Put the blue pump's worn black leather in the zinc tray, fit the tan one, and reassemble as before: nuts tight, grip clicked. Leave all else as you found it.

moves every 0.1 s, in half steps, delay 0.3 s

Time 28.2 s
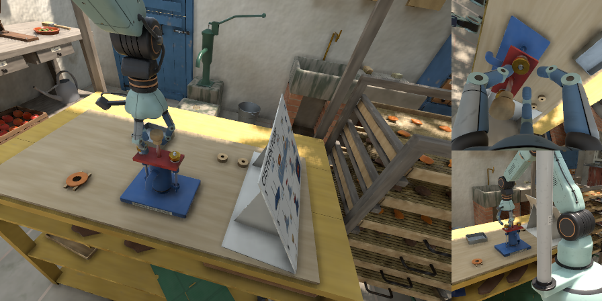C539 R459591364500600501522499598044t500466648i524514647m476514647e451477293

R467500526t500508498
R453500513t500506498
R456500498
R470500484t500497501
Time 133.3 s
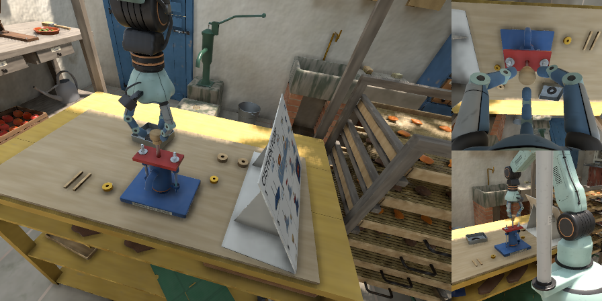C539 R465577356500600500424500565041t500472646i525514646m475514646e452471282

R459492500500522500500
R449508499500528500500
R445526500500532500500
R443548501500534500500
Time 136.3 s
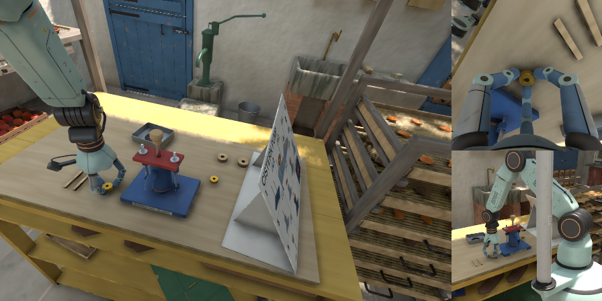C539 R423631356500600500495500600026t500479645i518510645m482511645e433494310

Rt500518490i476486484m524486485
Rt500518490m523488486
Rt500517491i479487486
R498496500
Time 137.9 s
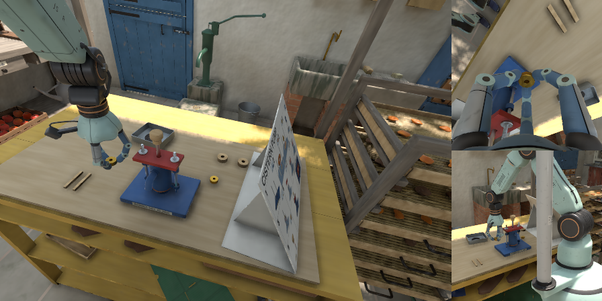C539 R431606357500600501497499600023t500481645i516510645m482510645e439480297

R539442507
R539454507498504500500
R539464507m522489487
R541470508500504500500
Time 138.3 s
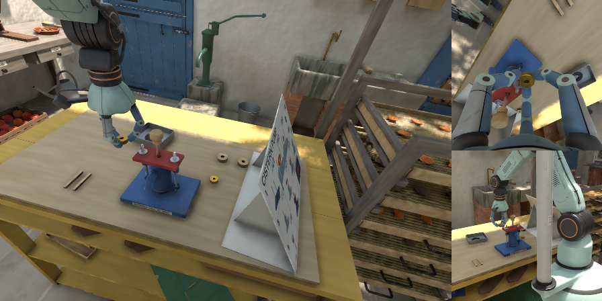C539 R443586359499600501501499600023t500481645i516510645m483510645e444474288

R539474507
R526484503
hold
hold
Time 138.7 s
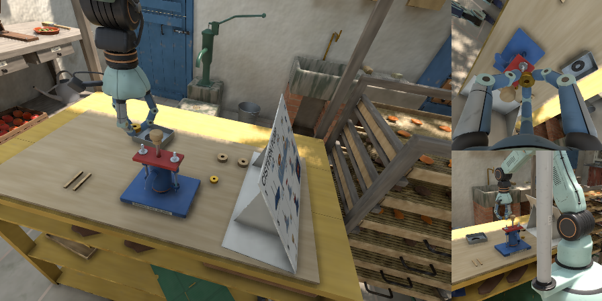C539 R452578360499600501504499600023t500481645i516510645m483510645e447472285

R500500502
hold
hold
hold
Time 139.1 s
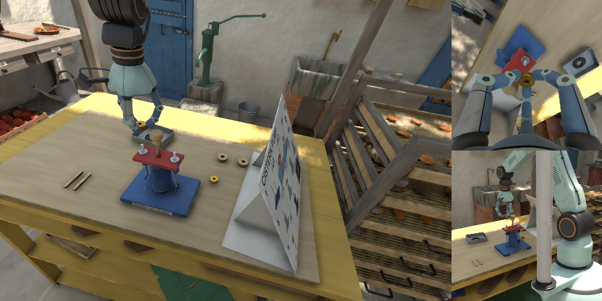C539 R454576361499600501504499600023t500481645i516510645m483510645e448472284

R499522496500502498500
R498542491
R497544493
R497536495
R499526496
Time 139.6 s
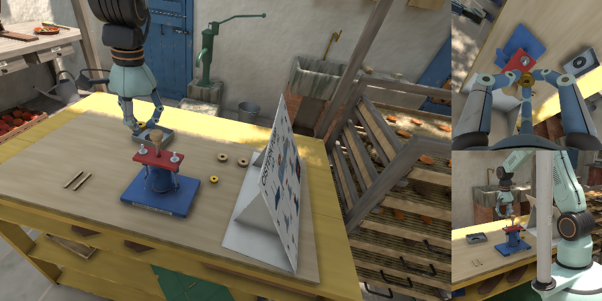C539 R454578360500600501504499600023t500481645i516510645m483510645e448472285

R500518498
R500516500
R500516500
R500518500
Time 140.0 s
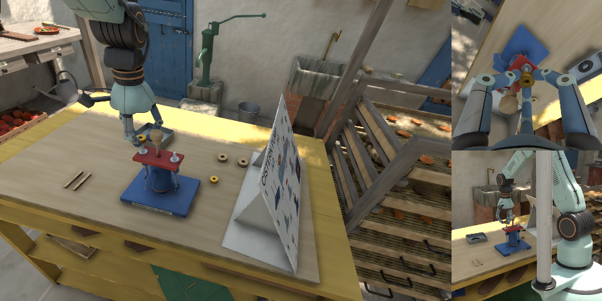C539 R453587359500600501505499600023t500481645i516510645m483510645e448474288

R500518500t500513494i484489490m517492492
R500512500t500504498i494496497m506497498
Rt500499500i501501500m499500500
Rt500497500i503502500m498501500
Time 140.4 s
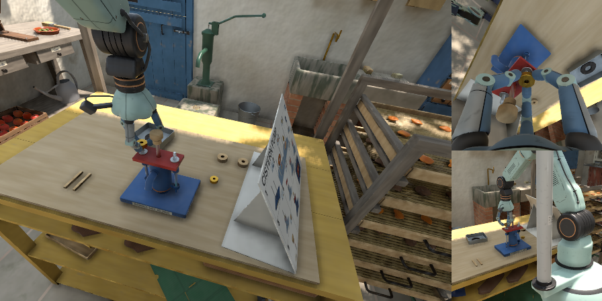C539 R453590359500600501505499600023t500481645i516510645m483510645e449475290

Rt500497500i503502500m497502500
hold
hold
Rt500497500i503501500m498501500
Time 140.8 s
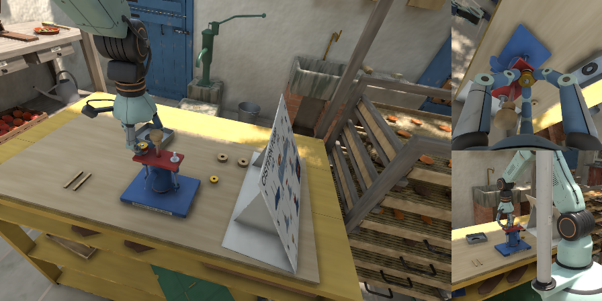C539 R453592359500600501505499600027t500478645i518511645m481511646e449476291

Rt500497501i503502501m498502501
Rt500497501i503502501
Rt500498501i502501501m498501501
hold
Rt500499500
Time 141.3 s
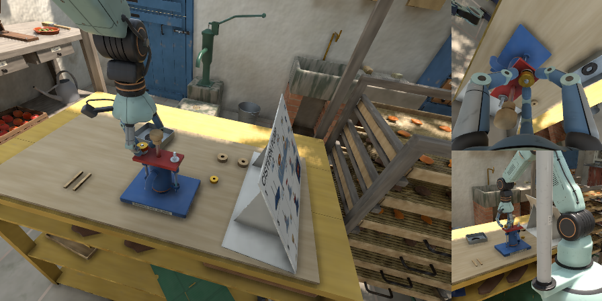C539 R453592359500600501505499600035t500475646i522513645m478513646e449476290

hold
R500498502500504500500
R501496504500510500500
R501496504500520500500
R503496507500528500500
R504498513500520500500
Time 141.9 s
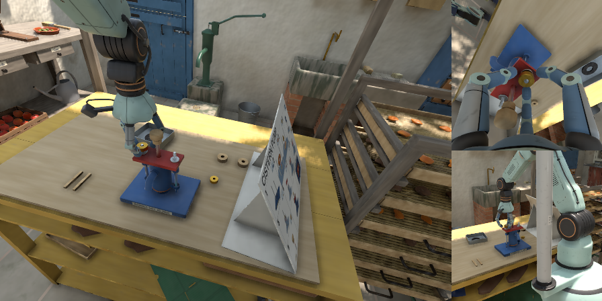C539 R453592359500600501506499600039t500472646i523514646m476514647e449476290

R503500519500508500500
R490500520
R479500523
R481502525t500506499
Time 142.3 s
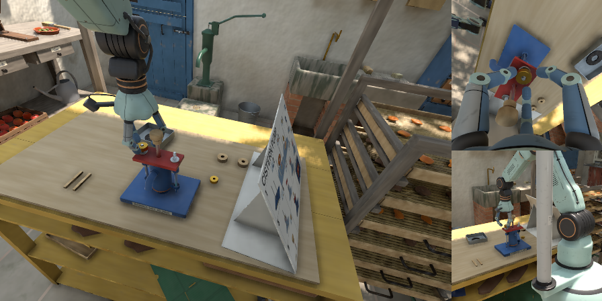C539 R454591361500600501521499598040t500471647i523514646m476513647e449476291

R489500526t500507499
R503500527t500508498
R518500526t500507498
R529502518
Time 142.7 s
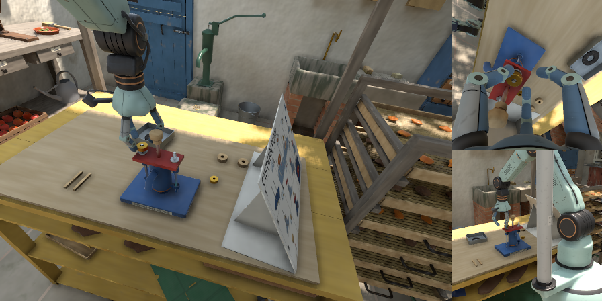C539 R451591365500600501522499597042t500467648i523514646m476513647e448478294

R535500507500498500500t500502499
R536500493
R530500483t500497501
R519500473t500495502
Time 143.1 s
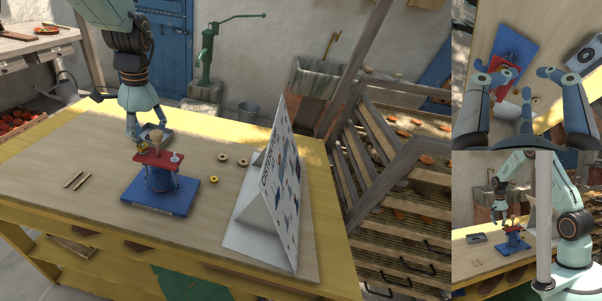C539 R453591370500600501523499597036t500476645i523514646m476514647e449481297

R508502469t500494502
R493502472t500492503
R482500478t500491503
R470502486t500491503
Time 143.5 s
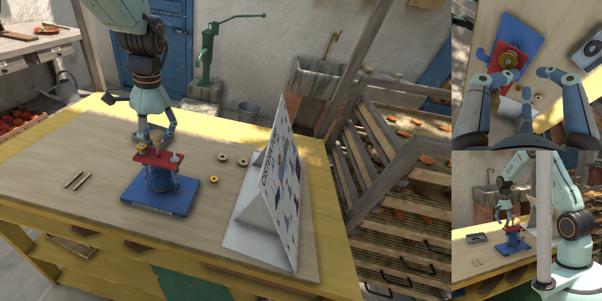C539 R460591368500600501522499598035t500478645i523514646m476514647e451479295

R460502496t500493502
R462500509
R468500518t500503499
R479500523t500505499
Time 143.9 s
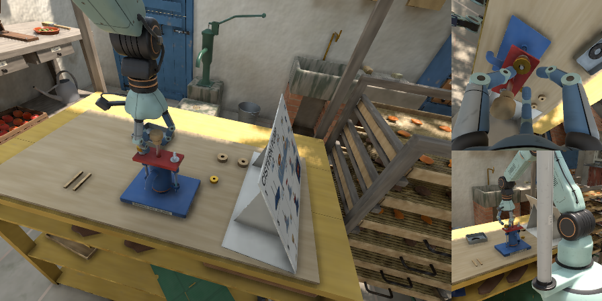C539 R458591363500600501522499598041t500469648i523514646m476514647e450477293

R489500524t500506499
R503500525t500507498
R516500525t500507498
R527502517
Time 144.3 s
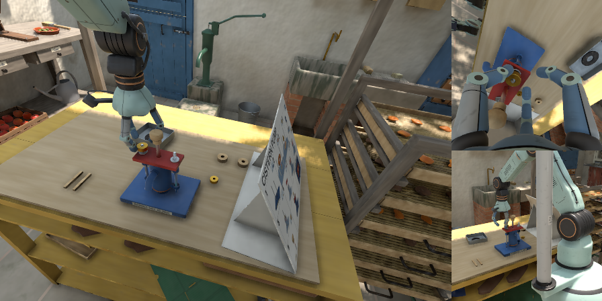C539 R451591365500600501522499598043t500466648i523514646m476514647e448478294

R537502507t500505498
R542500494
R534500480
R517500473t500497501
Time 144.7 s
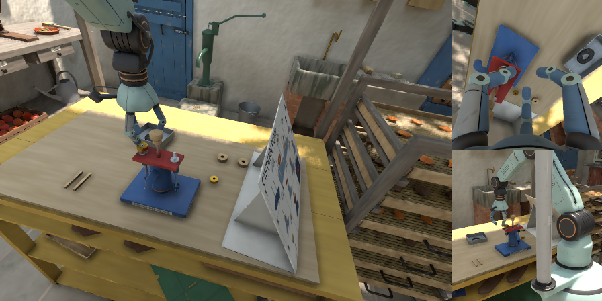C539 R452591370500600501523499597038t500474646i523514646m476514647e449481297

R506500471t500496502
R495500473t500493503
R484500477t500491503
R470502484t500490503
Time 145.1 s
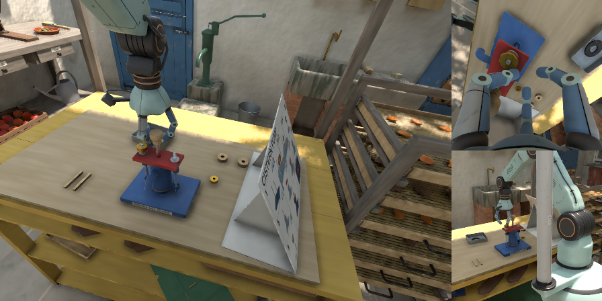C539 R459591368500600501522499598035t500478644i523514646m476514647e451480296

R460502496t500490503
R457500510t500496501
R466500518t500502500
R479500523t500504499
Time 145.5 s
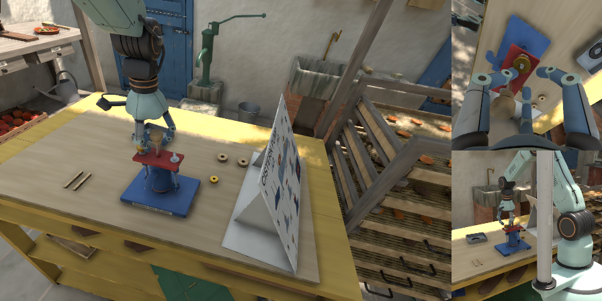C539 R458591362500600501521499598040t500471647i523514646m476514647e450477293

R490500522t500505499
R503502525t500506499
R516500525t500507499
R527500517t500506498
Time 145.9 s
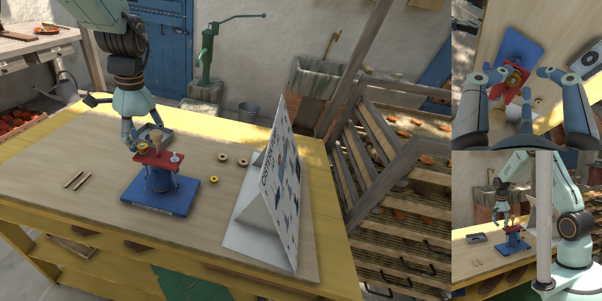C539 R451591365500600501522499598043t500466648i523514646m476514647e448478294

R537502507t500506498
R544500494
R534500480
R519500473t500497501
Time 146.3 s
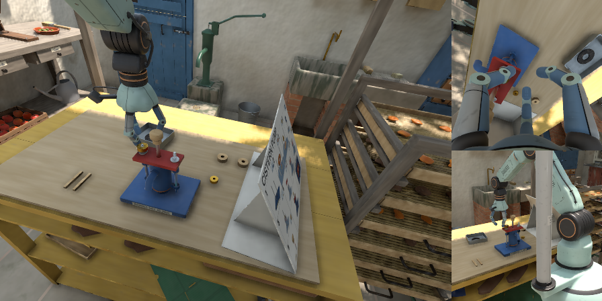C539 R452591370500600501523499597039t500472647i523514646m476514647e448481297

R508500469t500496501
R495502473t500494502
R482500476t500492503
R470500486t500491503
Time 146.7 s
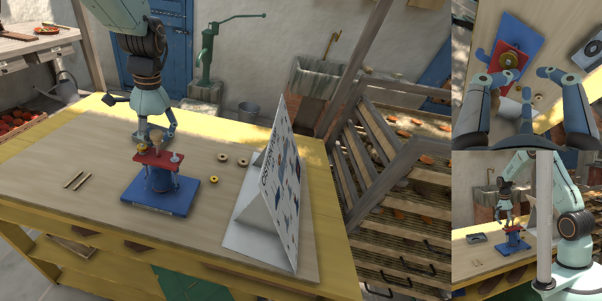C539 R460591368500600501522499598035t500478645i523514646m476514647e451480296

R462502495t500491502
R469502494t500497500
R484500487t500502500
R496500487t500503500
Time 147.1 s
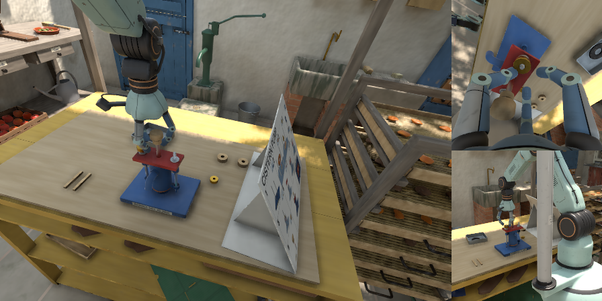C539 R458591362500600501521499598040t500470647i523514646m476514647e450477293

Rt500504499
hold
Rt500502499
R500500500
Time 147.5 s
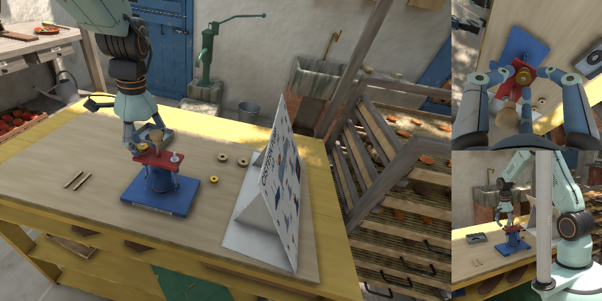C539 R453592360500600501522499598041t500469648i523514646m476514647e449476291

hold
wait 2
R502500511
R502500521
R492500521
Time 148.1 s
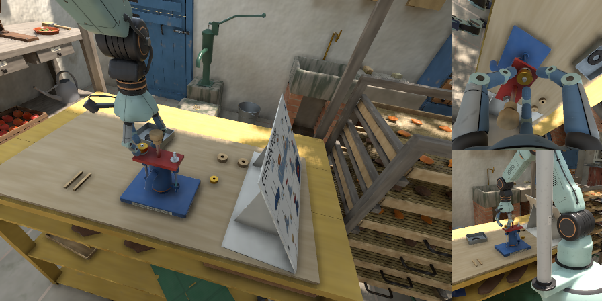C539 R454592360500600501522499598039t500472646i523514646m476514647e449476291

R480500521
R479500523t500507499
R489500526t500508499
R505500527t500508498
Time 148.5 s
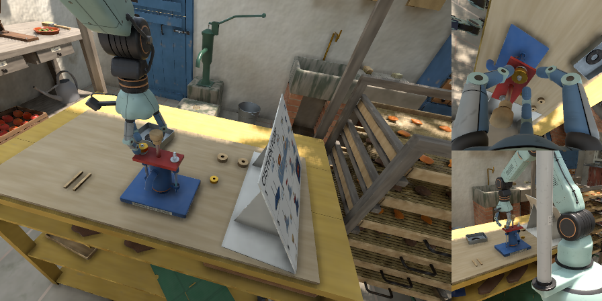C539 R453592363500600500522500598043t500467648i523514646m476514647e449477293

R518500526t500507498
R527500517t500506498
R537500507
R536500495
